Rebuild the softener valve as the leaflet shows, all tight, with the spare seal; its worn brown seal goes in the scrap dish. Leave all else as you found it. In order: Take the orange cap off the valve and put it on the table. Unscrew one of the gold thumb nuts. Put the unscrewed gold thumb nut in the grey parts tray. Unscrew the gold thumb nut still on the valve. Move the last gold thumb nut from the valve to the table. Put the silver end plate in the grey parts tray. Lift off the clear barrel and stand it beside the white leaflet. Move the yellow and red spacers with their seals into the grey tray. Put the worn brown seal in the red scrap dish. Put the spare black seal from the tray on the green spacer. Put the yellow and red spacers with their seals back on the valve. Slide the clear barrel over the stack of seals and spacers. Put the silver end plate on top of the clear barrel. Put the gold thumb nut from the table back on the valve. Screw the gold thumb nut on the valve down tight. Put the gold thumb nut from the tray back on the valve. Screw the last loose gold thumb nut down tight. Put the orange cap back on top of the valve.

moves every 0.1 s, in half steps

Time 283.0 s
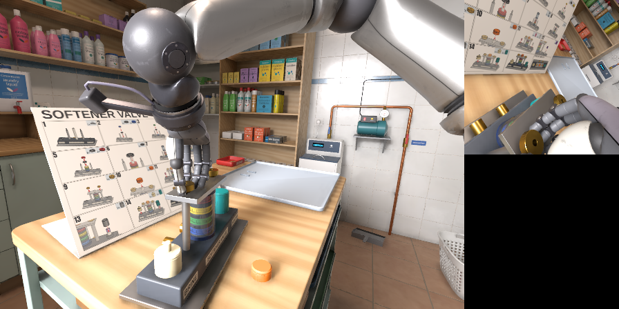C511 R483530334500600500517500599023t512519605i518555605m503554605r489549602e543460341

Rt501496500i500504500m500504500r500505500
Rt501494500i500508500m500509500r500513500
Rt500497500r500511500
Rt500499500r500510500
Rt500501500
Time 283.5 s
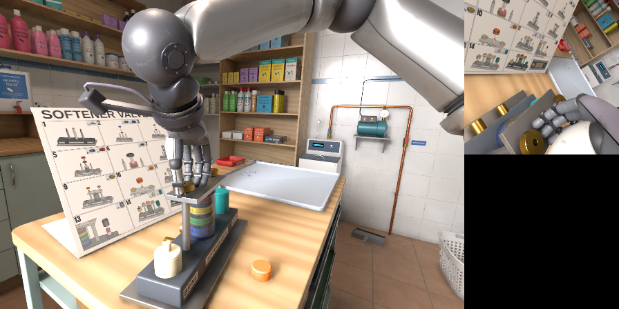C511 R483530334500600501516499599036t512514605i518563605m503563605r489562602e543460341

R500498498500492500500i499500500
R500498498500456500500e526498524
R500498498500412500500
R502498498500378500500e578502567
R502498498500364500500
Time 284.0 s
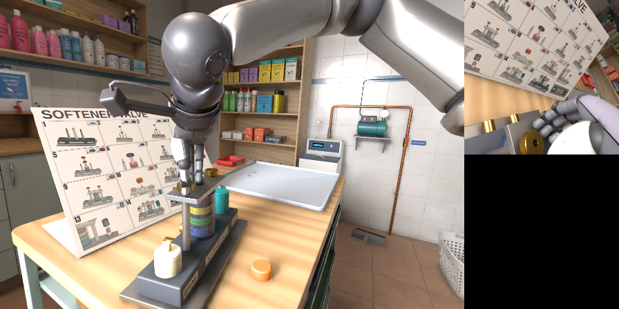C511 R483530334500600501469500595035t513515605i517563605m503563605r489564602e550459346

R502498496500360500500
R502498496500358498500e598548586
R502498496500358500500
R502498496500360500500
R500498498500364500500e562576561
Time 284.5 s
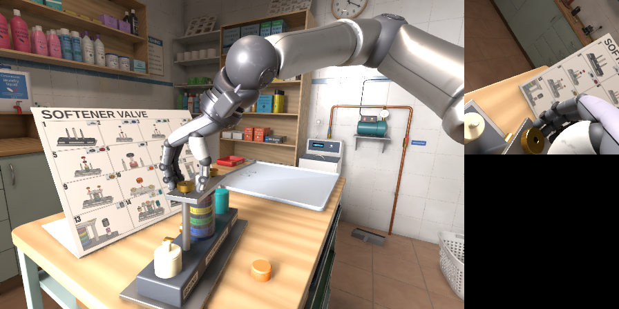C511 R483530334501600501403501524035t513515605i517563605m503563605r489564602e569468363

R500498498500370500500
R498498500498374500500e514582543
R498498500498378500500
R498498500498374500500
R500498500498368502500e445562511
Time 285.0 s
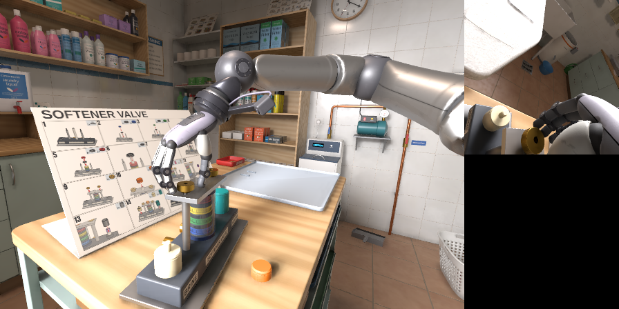C511 R483530334502600501421502439035t513515605i517563605m503563605r489564602e571483371

R500498498498362502500
R500500496498358502500
R500498496498356500500t500506500i500495500m500495500r500495500
R499498494498356500500
R500498496498378500500i500495500m500495500e402516456
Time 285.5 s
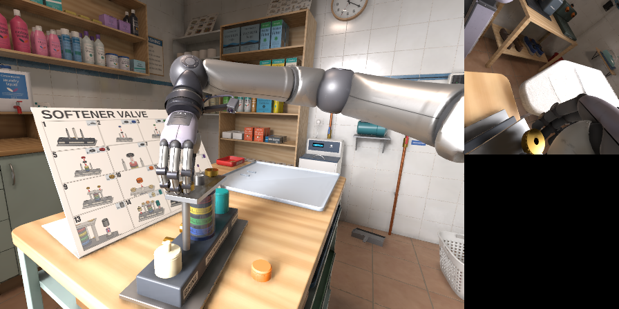C511 R483530334500600500509500400026t513520605i517559605m503559605r489560602e553490368

R500498496500420500500t500505500i500494500m500495500r500496500
Rt500505500i500495500m500495500r500496500
Rt500502500i500499500m500495500r500496500
Ri500497499m500499499r500494500
R500500498t500507498i500494499m500498499r500494500
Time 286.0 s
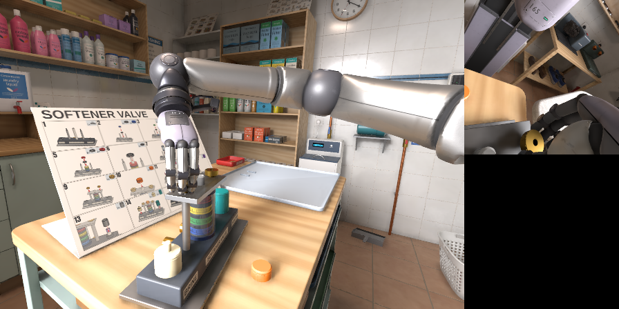C511 R483530334500600500533500406022t513522605i517556606m503555605r489553602e545492364

Rt501511497i500492498
Ri500493498m500497499
R500498498500520500500t500511497i500492498m501496499r500498500
R500500498500560500500
R500500498500598500500
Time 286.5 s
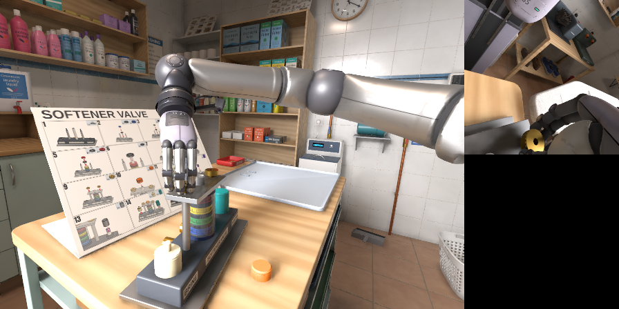C511 R483530334500600501516501401020t513523604i518555606m504556605r489549602e547491365

R500498498500622502500t501511497m500495498
R500500498500632502500t501513496i499491497e601484535
R500500498500634502500t502514496m500494498
R500500498498632502500i499490497
R500498498498628502500e570458502
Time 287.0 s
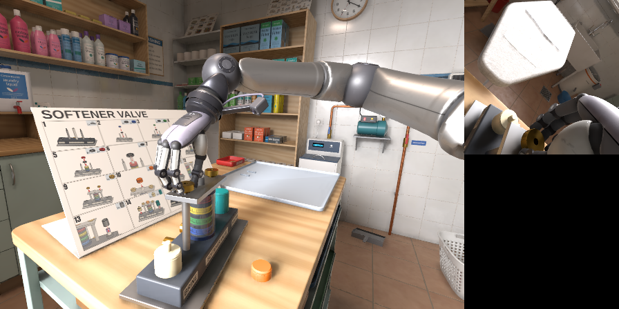C511 R483530334501600501431501428019t513524604i518555605m503555605r489549602e567487371

R500498498498622502500
R498498498498616502500
R498500498500612502500e512438475
R500500498500610502500
R500500498500614502500
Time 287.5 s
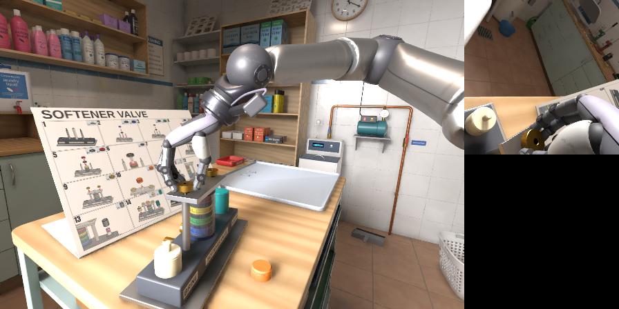C511 R483530334501600501400501501019t513524604i518555605m503555605r489549602e573475368

R498500498500622502500e451432448
R498500500500628502500
R498500500500632502500
R498498500502634502500e409450422
R500498500502636502500
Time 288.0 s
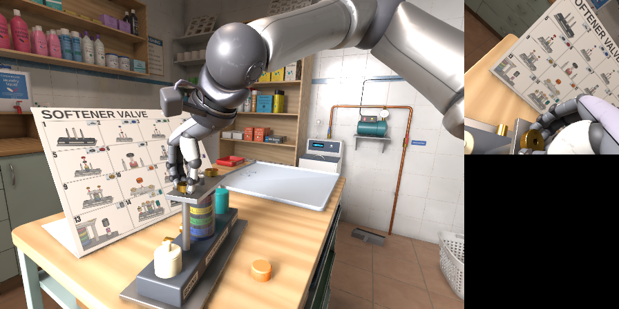C511 R483530334500600500440500580019t514523604i518555605m503555605r489549602e560462355

R500500500502636500500
R500500500500634502500e411494428
R500500500502614500500t501508498i499495499m500497499
R500500498502574500500t500501500i500499500m500499500
Rt500499500i500502500m500502500r500502500
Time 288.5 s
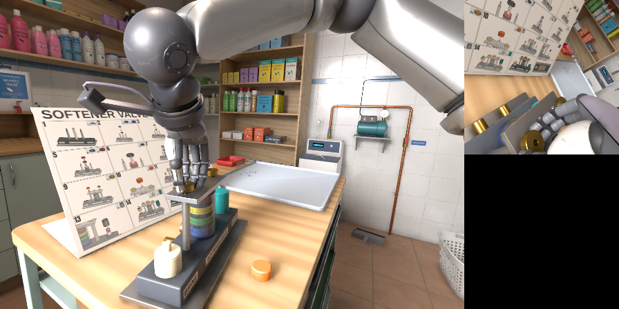C511 R483530334501600501514499599021t513522605i518555606m503555605r489549602e543460341

R502498498t500498500i500503500m500503500r500503500
Rt501497500i500504500m500504500r500505500
Rt501494500i500507500m500507500r500510500
Rt500495500r500511500
Rr500509500
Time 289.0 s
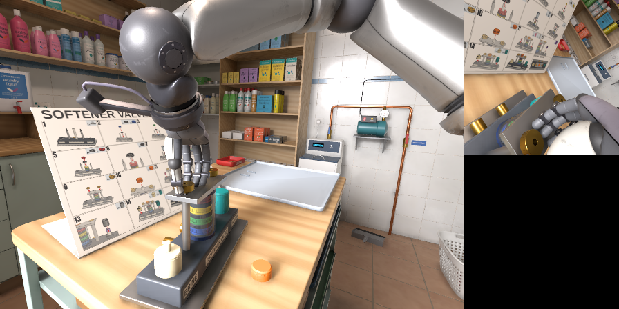C511 R483530334501600501516499599034t513516605i518563606m503563605r489560602e543460341

Rm500501500r500505500
hold
R500500498500480500500
R500500498500438500500e537498533
R500500498498396500500
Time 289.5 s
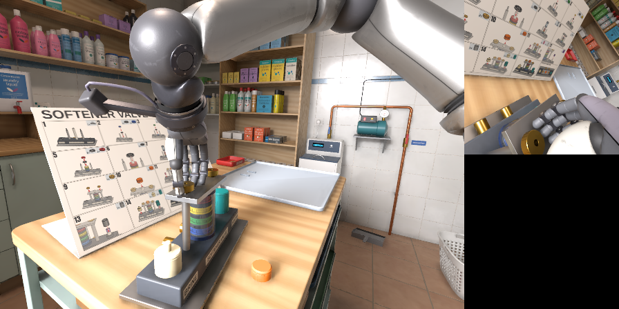C511 R483530334501600501498499600035t513515605i518563605m503563605r489563602e544459342

R502498498498370500500e587508575
R504498498500360500500
R504498498500358500500e600536588
R502498496500358500500
R502498498500360500500
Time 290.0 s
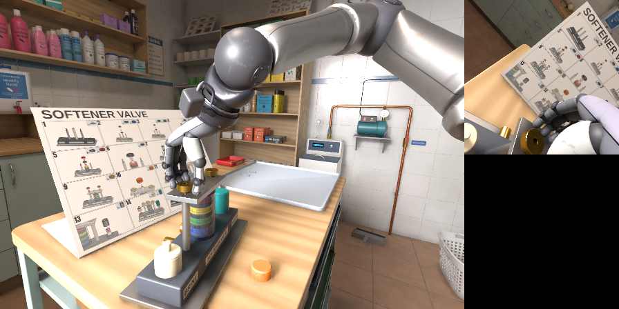C511 R483530334501600500415501553035t513515605i518563605m503563605r489563602e563464358

R500500498500362500500e574574568
R500500498500368500500
R500498500498372502500
R498498500498376502500e503580538
R498498500498376502500
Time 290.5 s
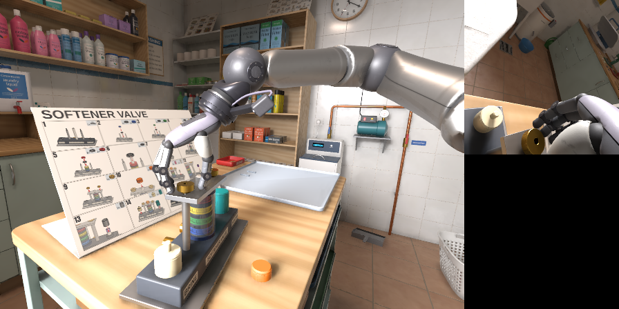C511 R483530334501600501407501464035t513515605i518563605m503563605r489563602e573478369

R500500500500372500500
R500498500500366500500e436554506
R500498498498360500500
R500498496498358500500t499504500i499497500m500497500r500498500
R500500496498356500500t499506500i499494500m500495500r500495500
